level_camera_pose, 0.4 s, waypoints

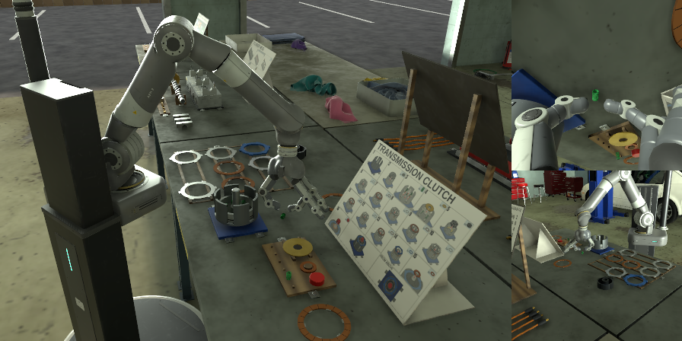R 88 722 1161, -4 98 -21, 94 -3 -33, 23, tips 0 -25 158, 30 125 157, 0 22 160, -30 122 159. Base. Camera 1601, 0 45 89, 100 0 0
R522681540496598479594497467023t500500500i500500500m500500500r500500500 B500500500

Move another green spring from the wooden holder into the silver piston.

R522687541496598479594497467023r500503497
